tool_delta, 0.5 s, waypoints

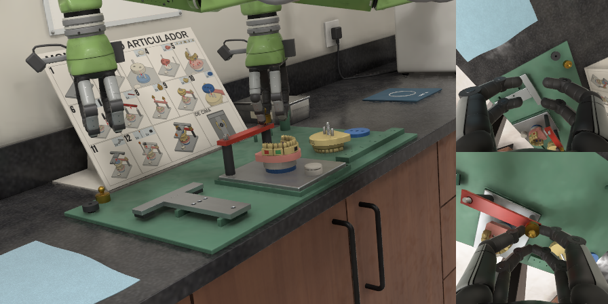R 56 223 1100, 0 100 -1, 27 1 96, 18, tips 19 -16 146, 18 18 145, -18 5 145, -18 -5 145. L -213 179 896, 0 100 0, -32 0 95, 29, tips 18 23 131, 18 -22 130, -18 -22 131, -18 23 131. Base. Camera 327, -3 25 97, 99 13 0

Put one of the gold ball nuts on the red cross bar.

R500499501500500512501t500499500i500501500m500501500r500499500 L500500500t500500499i500500500m500500500r500499500 B500500500
